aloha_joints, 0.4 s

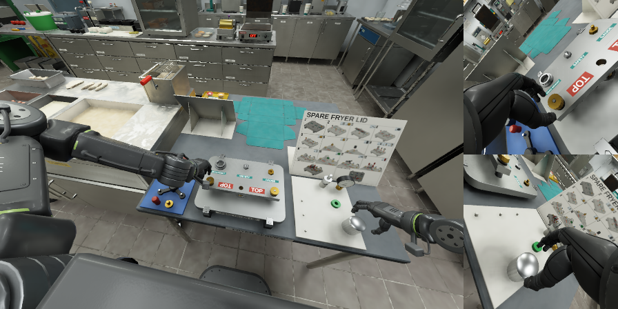R joints 95 99 -125 116 87 -27 -18, 378 -397 900, 0 0 -100, 87 49 0, 61, tips 12 3 104, 20 76 105, 5 76 105, -8 34 55, -18 33 50. L joints 102 55 -130 136 29 -61 96, 420 170 943, 1 0 -100, -99 13 -1, 34, tips 18 -17 104, 20 -64 105, 4 -62 105, -9 -35 48, -18 -35 43. Torso joints 772. Base. Camera 129 12 1439, 64 12 -76, 18 -98 0
[1.778, 0.959, -2.276, 2.379, 0.512, -1.072, 1.676, 0.42, 0.018, -0.017, 0.104, 0.020, -0.064, 0.105, 0.004, -0.062, 0.105, -0.009, -0.035, 0.048, -0.018, -0.035, 0.043, 1.657, 1.731, -2.179, 2.018, 1.526, -0.476, -0.322, 0.75, 0.012, 0.003, 0.104, 0.020, 0.076, 0.105, 0.005, 0.076, 0.105, -0.008, 0.034, 0.055, -0.018, 0.033, 0.050, 0.772, 0.000, 0.000, 0.000]

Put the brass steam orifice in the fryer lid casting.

[1.753, 1.278, -2.297, 2.375, 0.553, -0.745, 1.107, 0.48, 0.013, -0.014, 0.104, 0.020, -0.065, 0.105, 0.004, -0.065, 0.105, -0.009, -0.035, 0.054, -0.018, -0.033, 0.047, 1.658, 1.731, -2.178, 2.018, 1.524, -0.477, -0.320, 0.75, 0.012, 0.003, 0.104, 0.020, 0.076, 0.105, 0.005, 0.076, 0.105, -0.008, 0.034, 0.055, -0.017, 0.032, 0.050, 0.772, 0.000, 0.000, 0.000]
